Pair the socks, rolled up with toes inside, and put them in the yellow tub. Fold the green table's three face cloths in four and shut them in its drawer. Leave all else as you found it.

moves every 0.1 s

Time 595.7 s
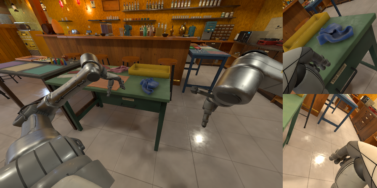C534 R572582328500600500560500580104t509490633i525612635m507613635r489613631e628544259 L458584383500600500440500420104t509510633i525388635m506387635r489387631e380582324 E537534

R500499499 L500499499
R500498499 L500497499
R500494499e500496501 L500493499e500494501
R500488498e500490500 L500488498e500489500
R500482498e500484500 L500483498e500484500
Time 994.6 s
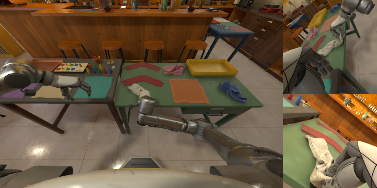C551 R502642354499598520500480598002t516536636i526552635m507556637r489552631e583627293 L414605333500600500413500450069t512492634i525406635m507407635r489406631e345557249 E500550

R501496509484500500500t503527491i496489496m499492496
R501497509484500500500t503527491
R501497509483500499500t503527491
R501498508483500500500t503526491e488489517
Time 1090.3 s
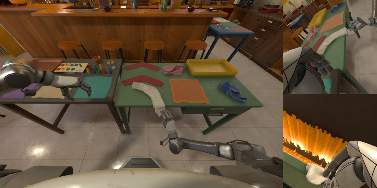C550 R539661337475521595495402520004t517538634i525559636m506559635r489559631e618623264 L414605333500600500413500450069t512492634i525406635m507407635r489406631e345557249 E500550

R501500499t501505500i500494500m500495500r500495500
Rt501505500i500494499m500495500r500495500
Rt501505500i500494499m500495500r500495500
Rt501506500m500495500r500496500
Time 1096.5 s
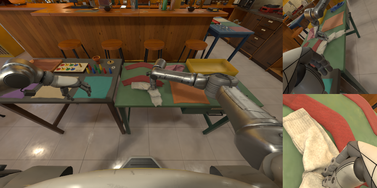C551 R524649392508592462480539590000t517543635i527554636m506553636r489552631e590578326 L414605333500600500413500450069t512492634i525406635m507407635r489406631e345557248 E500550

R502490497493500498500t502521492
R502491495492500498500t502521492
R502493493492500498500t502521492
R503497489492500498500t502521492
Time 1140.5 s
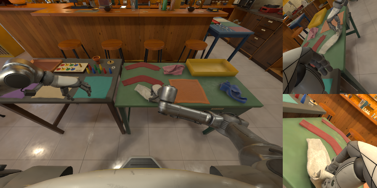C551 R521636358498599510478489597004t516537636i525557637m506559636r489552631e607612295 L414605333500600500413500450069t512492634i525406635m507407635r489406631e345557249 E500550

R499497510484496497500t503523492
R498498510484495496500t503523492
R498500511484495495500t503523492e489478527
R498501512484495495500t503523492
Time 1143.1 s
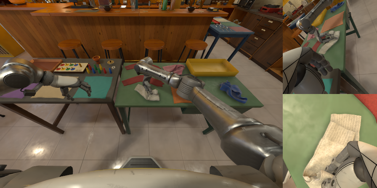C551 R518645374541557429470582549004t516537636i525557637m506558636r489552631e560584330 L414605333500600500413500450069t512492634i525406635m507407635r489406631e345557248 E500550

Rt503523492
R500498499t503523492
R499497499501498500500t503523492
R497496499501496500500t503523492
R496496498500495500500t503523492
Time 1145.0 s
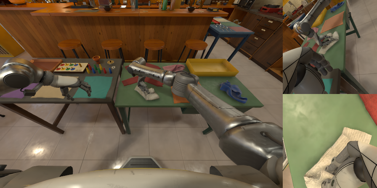C551 R511645375557558441460582542004t516537636i525557637m506558636r489552631e552580331 L414605333500600500413500450069t512492634i525406635m507407635r489406631e345556248 E500550

Rt503523492
R501498498502499501500t503523492
R501498498503499503500t503522492
R502498498504500504500t502517495i498491497m500496498r500502500
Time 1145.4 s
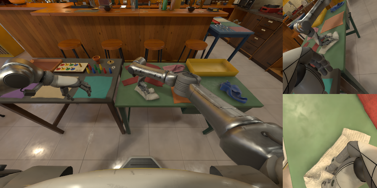C551 R511645375556561443458579544004t516537636i525557637m506558636r489552631e554580331 L414605333500600500413500450069t512492634i525406635m507407635r489406631e345556248 E500550

R502498498504500505500t501509497i500498498m500499499r500506500
R502497497506500506500t501503499i500506500m500502500r500509500
R502496497507500507500t501505499i500502499m501500500r500506500
R502497497507500508500t501503499i499503498m501502499r500505500
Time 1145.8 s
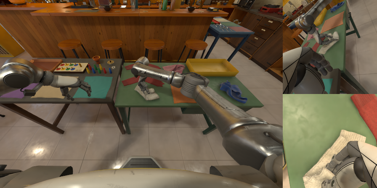C551 R511644375550570449451571550007t516538635i525562636m507561636r489560631e563582331 L414605333500600500413500450069t512492634i525406635m507407635r489406631e345556248 E500550

R502498498507500508500i499500498r500502500
R502498498507500507500t500501498i499502498m500502499r500503500
R502498498507500507500
R501498498507500507500t500499499i500501499m499502499r500503500
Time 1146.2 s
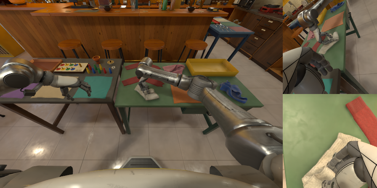C551 R511644375542580457444560557010t517538634i524565634m507564635r489564631e573585329 L414605333500600500413500450069t512492634i525406635m507407635r489406631e345557248 E500550

R501499499507500508500t500498500i500502500m499503500r500503500
R501499499507500508500t500498500
R501499499507500507500t499497500i500502501r500502500
R500498499507500507500
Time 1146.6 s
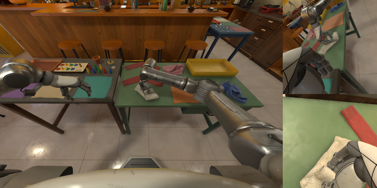C551 R510644375534588466439548563016t516535634i524567635m506567635r489567631e581588326 L414605333500600500413500450069t512492634i525406635m507407635r489406631e345557248 E500550

R500499499507500507500t500497500m500501500r500502500
R500499500508500508500
R500500499508500508500t500498500i500502500m500502500r500503500
R500499499507500507500r500502500
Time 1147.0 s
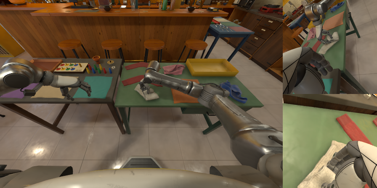C551 R510644376524594476434534567020t516532634i524569635m506568635r488569631e587591322 L414605333500600500413500450069t512492634i525406635m507407635r489406631e345557248 E500550

R501500499507500507500t500498500i500503500m500503500r500503500
R500499500507500507500
R501500499507500507500t500497500i500502500m500503500r500503500
R501499499507500508500
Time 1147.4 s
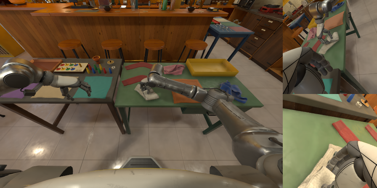C551 R509644376515598486431520570025t515530634i524571635m506572635r488572631e592595318 L414605333500600500413500450069t512492634i525406635m507407635r489406631e345557248 E500550

R500500499508500508500t499497500i500503500m500503500r500502500
R500500499508500507500r500502500
R501500499507500507500t500497500i500503500m500503500r500503500
R501500499507500508500
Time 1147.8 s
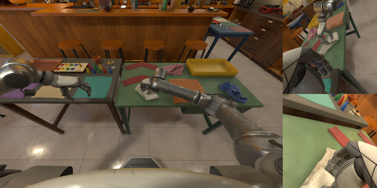C551 R508644377504600496430506571031t515527634i524575635m506575635r488575631e597600313 L414605333500600500413500450069t512492634i525406635m507407635r489406631e345557248 E500550

R500501499507500507500t500497500i500502500m500502500r500502500e509509488
R500501499507500506500
R501500499505500505500i500502500m500502500r500501500
R501500499504500504500r500501500
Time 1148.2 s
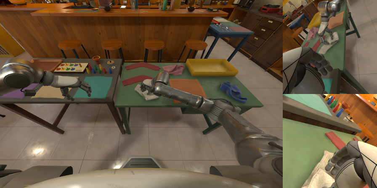C551 R508645377496600505430494571035t514525634i525577635m506577635r488577631e600604308 L414605333500600500413500450069t512492634i525406635m507407635r489406631e345557248 E500550

R500500500503500503500t500499501
hold
hold
R501499499
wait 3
R501498499
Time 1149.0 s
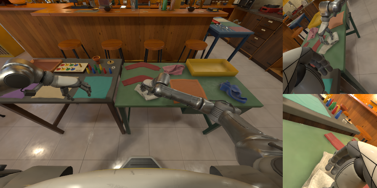C551 R507645378494600507430491571037t514524635i525577635m506577635r488578631e601606306 L414605333500600500413500450069t512492634i525406635m507407635r489406631e345557248 E500550

R500496499500500501500t500499499i500501500m500501500r500501500
R500493500501500501500
R500492500501500501500t500498499r500501500
R500490500501500501500t500498500i500501500m500501500r500502500
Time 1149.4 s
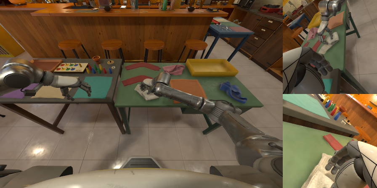C551 R507643378493600507430490571039t514523634i525578635m506578635r488578631e601605307 L414605333500600500413500450069t512492634i525406635m507407635r489406631e345557248 E500550

R500489500501500502500t500498500i500502500m500502500r500503500
R500489500501501502500i500502500
R500491499501501501500t500498500i500502500m500502500r500502500
R501491499502503501500t499497500i500503500m500503500r500503500
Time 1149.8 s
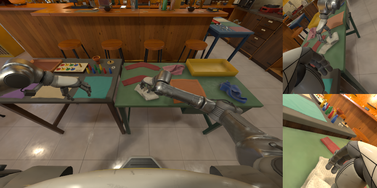C551 R507639378491599509431488572043t514521634i525580635m506580635r488581631e602604307 L414605333500600500413500450069t512492634i525406635m507407635r489406631e345557248 E500550

R501491499503505502500t500498500i500502500m500502500r500501500
R502492499503505503500t499496500i500505500m500505500r500504500
R502492499503505502500t500498500i500502500m500502500r500501500
R502492499502506502500t499495500i500504500m500504500r500505500
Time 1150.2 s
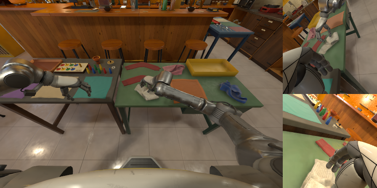C551 R507636378489599513437483575051t513518634i525585635m506585635r488585631e602607305 L414605333500600500413500450069t512492634i525406635m507407635r489406631e345557248 E500550

R502493499502506502500t500498500i500501500m500501500r500502500
R503493499503506502500t499496500i500504500m500504500r500505500
R503493499503505502500t500499500i500501500m500501500r500501500
R503494499502504502500t499496500i500504500m500504500r500504500
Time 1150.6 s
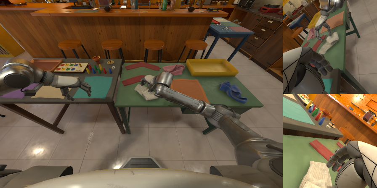C551 R508633379487598518444478580057t513514634i525588635m506588635r488589631e601610303 L414605333500600500413500450069t512492634i525406635m507407635r489406631e345557248 E500550

R503496499502504501500t500499500i500501500m500501500r500501500
R503497499502503501500t499496500i500504500m500504500r500504500
R502498499501502501500t499496500i500504500m500504500r500504500
Ri500504500
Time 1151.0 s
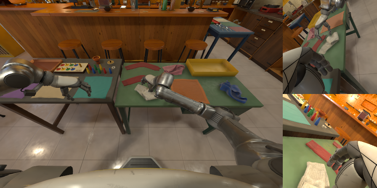C551 R508632379487597520448476582065t512510634i525591635m506592635r488593632e601612301 L414605333500600500413500450069t512492634i525406635m507407635r489406631e345557248 E500550

R501499499500501500500
hold
hold
R503499496501500500500t500499500i500501500m500501500
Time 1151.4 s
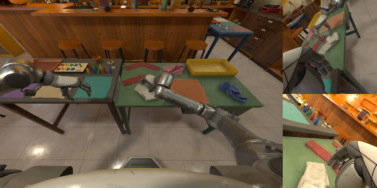C551 R509632379487597520448476582068t512509634i525593635m506593635r488594632e600612301 L414605333500600500413500450069t512492634i525406635m507407635r489406631e345557248 E500550

R505499493501501500500
R508499489501502501500t499497500i500503500m500503500r501503500
R509500487501503501500t500499500i500501500m500501500r501501500
R511501484501503501500t499496500i500504500m500504500r500504500
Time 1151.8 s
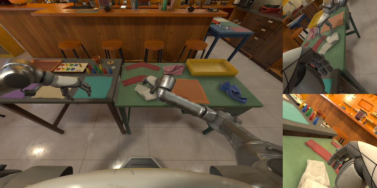C551 R511632375487597522451474583072t511507634i525595635m506595635r489596632e603614297 L414605333500600500413500450069t512492634i525406635m507407635r489406631e345557248 E500550

R512502483501504500500t500499500i500501500m500501500r500501500
R512502483502504500500t499496500i500504500m500504500r500504500
R511503483502504501500t500499500i500501500m500501500r500501500
R511505484501504501500t499496500i500504500m500504500r500504500
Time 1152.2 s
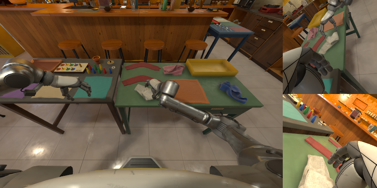C551 R516633369487596525456472585079t511504634i525599635m506598635r489599632e606618290 L414605333500600500413500450069t512492634i525406635m507407635r489406631e345557249 E500550

R510505485501504500500t500498500i500501500m500501500r500501500
R508504486502504500500t499496500i500504500m500504500r500504500
R507505487502504501500t500499500i500501500m500502500r500502500
R506506488501504501500t499496500i500504500m500505500r500505500
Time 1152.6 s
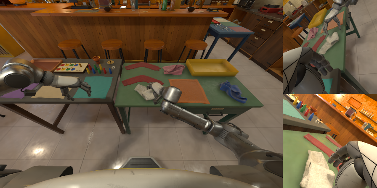C551 R519635363488595528461470587085t510500634i525602635m507602635r489602632e607622283 L414605333500600500413500450069t512492634i525406635m507407635r489406631e345557249 E500550

R505506488502504501500t500498500i500502500m500502500r500502500e501507487
R505509489503504501500t499495500i500505500m500504500r500504500e500509484
R505513489504504501500t500498500i500502500m500502500r500502500
R504516490505503502500t499496500i500504500m500505500r500505500
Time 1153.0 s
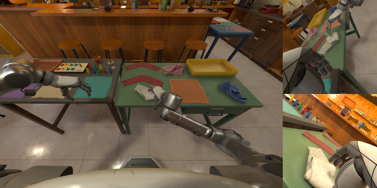C551 R521639359488594532467466588094t510496634i525606635m507606635r489606632e607626276 L414605333500600500413500450069t512492634i525406635m507407635r489406631e345557249 E500550

R503517491505503502500t500498500i500502500m500502500r500502500
R502518494505503502500t499496500i500504500m500505500r500505500
R501518496504502501500t499497500i500504500m500504500
R502519497504501501500
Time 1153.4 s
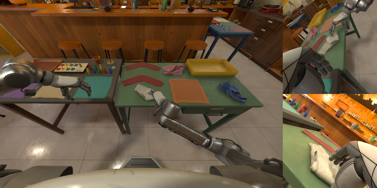C550 R521646357487591539471459586104t509491633i525612635m507611636r489612632e605632266 L414605333500600500413500450069t512492634i525406635m507407635r489406631e345557249 E500550

R502519498503501501500t500499500
R501518498503500501500
R501516498503500502500t500501501i499500500m500499500r500499500
R501513495506502502500t500504501i500499500r500496500e492510478
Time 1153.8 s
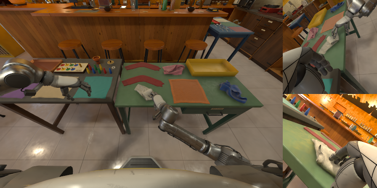C550 R521654357486589543472455585104t509491633i525611635m507612636r489612632e603635259 L414605333500600500413500450069t512492634i525406635m507407635r489406631e345557249 E500550

R500510492509504502500t500501500i500501500r500500499e484514469
R498508489512506503500t500501500i501500500m499500500r500498500e476517462
R497507489512507503500t500505501i500499500m500498500r500497500e470518459
R496506489512507503500t500501500i500501500m500499500r500499500e465517459
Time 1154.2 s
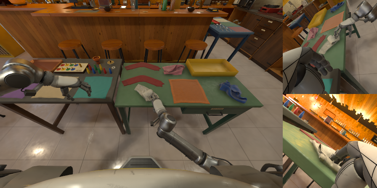C550 R521657354487581557480442579100t509494634i525610636m506612635r489609632e594642244 L414605333500600500413500450069t512492634i525406635m507407635r489406631e345557249 E500550

R496505490512507503500t500503500i500498500m500496500r500497500e463514461
R496505490513508502500m500495500e463510464
R497504491513508502500t501503500r500495500e469507471
R497504492512507502500m500495500e480503482
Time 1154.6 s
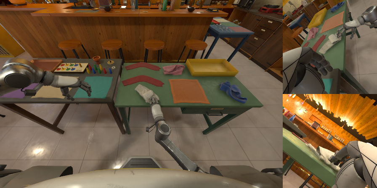C550 R519659351491570571490428569092t510497634i524605637m506607635r489606631e580646230 L414605334500600500413500450069t512492634i525406635m507407635r489406631e345557249 E500550

R498504493512506502500t501503500i500501499m500495500r500496500e494501495
R499503494513506501500t501503500i500503499m500495500r500497500
R499502494513506501500t500503500i500506498m500499500r500499500
R499501495513505500500t500499500i501508498m500499500r500499500
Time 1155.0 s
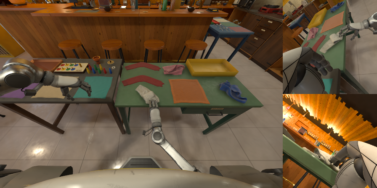C550 R518660349498556583497417556085t510501634i524604637m506602635r489602631e580646229 L414605334500600500413500450069t512492634i525406635m507407635r489406631e345557249 E500550

R499502495513505500500t500502500i501504498m500496500r500496500
R499502495513505500500t501503500i501499499m500495500r500495500
R499502495513506500500i500493499m500495500r500495500
R499502496513506500500t501503500i500491500m500495500r500496500
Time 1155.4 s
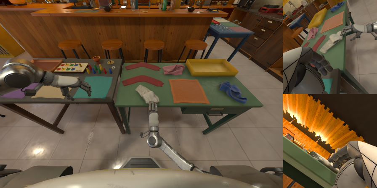C550 R518660347504539592500408539081t511504634i525604636m506598635r489597631e580646234 L414605334500600500413500450069t512492634i525406635m507407635r489406631e345557249 E500550

R499501496513505500500t501503500i500490500m500495500r500496500
R499501497511505500500t501503500i500496500
R500501497509504500500t501503500i500497500m500497500r500497500
R500501498507503500500t501504500i500497500
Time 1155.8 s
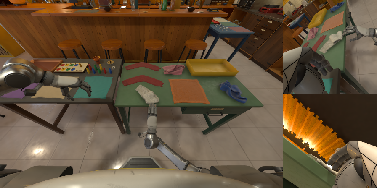C550 R518660346511523597503403523071t511507634i525596636m506593635r489593631e576647239 L414605334500600500413500450069t512492634i525406635m507407635r489406631e345557249 E500550

R500501499505502500500i500496500r500499500
R500500499t500502500i500499500m500499500
R501499499501501500500t500508500i500497500m500498500
Rt500501500i500501500m501500500
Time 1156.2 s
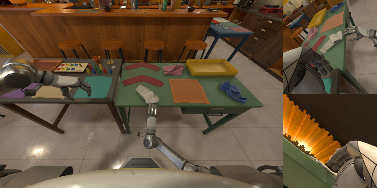C550 R518660346513518597503402518064t512511634i525592636m506591635r489592631e574647240 L414605334500600500413500450069t512492634i525406635m507407635r489406631e345557249 E500550

Rt500499500i500499500m500501500
R501499500t499496500i500501500
R501496499498499500500m500501500r500501500
R502493499496497500500t500497500i500501500m500502500r500502500
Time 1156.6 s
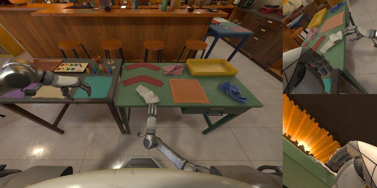C550 R518660346513519597503402519065t512510634i525592636m506592635r489592631e574647240 L414605334500600500413500450069t512492634i525406635m507407635r489406631e345557249 E500550

R502489497495495500500
R502486497493494500500t500498500i500502500m500502500r500502500
R502484498491493500500t500498500i500503500m500503500r500502500
R502484499490492501500t500498500m500502500e516496487
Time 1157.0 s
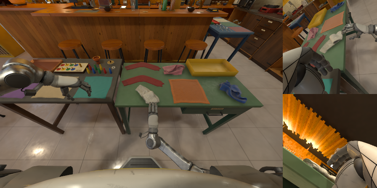C550 R518655346505529595501404529070t512508634i525594636m506594635r489595631e581646236 L414605334500600500413500450069t512492634i525406635m507407635r489406631e345557249 E500550

R502488500489492500500t499496500i500503500m500503500r500503500e512497487
R503492502489493499500t500497500
R503494505488493499500t499496500i500503500m500504500r500504500
R503494507488494499500
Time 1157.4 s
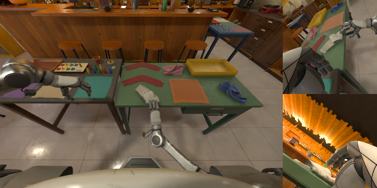C550 R518652347495545589496411545077t511504634i525597636m506598635r489598631e585645231 L414605334500600500413500450069t512492634i525406635m507407635r489406631e345557249 E500550

R503494509488494499500t499496500i500504500m500504500r500504500
R503495510488494499500
R503495510487494498500t500497500i500504500m500503500r500503500
R503495510488494498500t500497500m500503500r500503500
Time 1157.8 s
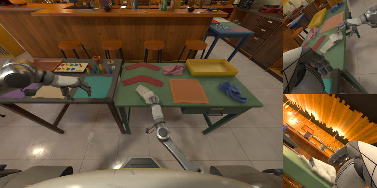C550 R519651351489561578489421560085t510500634i525602636m507602635r489602631e580646227 L414605334500600500413500450069t512492634i525406635m507407635r489406631e345557249 E500550

R503495509489494499500t500497500i500503500m500504500r500504500
R502497508489494499500i500503500
R502501505491496499500t500499500
R501504503495498499500t500499500
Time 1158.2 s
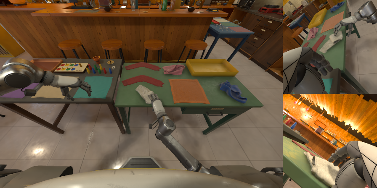C550 R519650354484572567483431570092t510497634i525606636m507605635r489606631e585645234 L414605334500600500413500450069t512492634i525406635m507407635r489406631e345557249 E500550

R500509501499499500500
R501515500502500501500
R501519500503500501500
R501518499504500501500m500499500r500499500
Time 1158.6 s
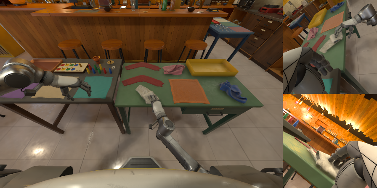C550 R519656354483572568482430569093t510496634i525606636m507605635r489606631e581646232 L414605334500600500413500450069t512492634i525406635m507407635r489406631e345557249 E500550

R500513497506502502500t500501500r500497500e461505475
R500511493508504502500t500499500i500501500m500499500r500500499e473502479
R498510491509506501500t500502500i500496500m500496500r500498500e503499496
R498508492510507501500t501503500i500494500r500497500e523497510
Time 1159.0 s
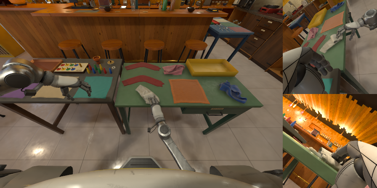C550 R519660353486564576487423562096t510496634i525610635m507607635r489605631e573647225 L414605334500600500413500450069t512492634i525406635m507407635r489406631e345557249 E500550

R498504493511507502500r500495500e521498513
R498503493512507502500t501503500i500495501m500495500e509499510
R497503492512508502500t501503500i500498501m500495500r500495500e501501508
R498502492512508501500t501503500m500495500r500495501
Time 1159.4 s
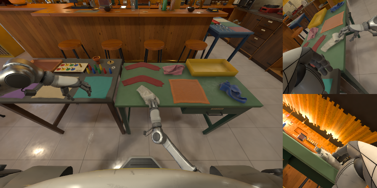C550 R518661351494550587495413550087t510501634i525606635m507603635r489601631e578646229 L414605334500600500413500450069t512492634i525406635m507407635r489406631e345557249 E500550

R499502492512508500500t501503499m500495500r500494501
R500501493512507500500t501503500m500495500
R500501494512507500500t501504500m500495500r500495500
R500501494512507500500t501505500m500495500
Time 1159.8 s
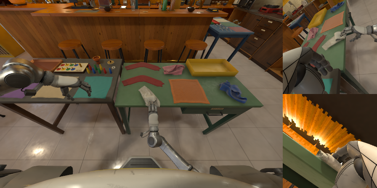C550 R518661348503534594500406534081t511505634i525605636m507600635r489597632e575647232 L414605334500600500413500450069t512492634i525406635m507407635r489406631e345557249 E500550

R499500494511507500500m500495500r500496500
R499500495510506500500t501504500m500495500r500495500
R500500496508505500500m500495500
R501499498506504500500m500495500
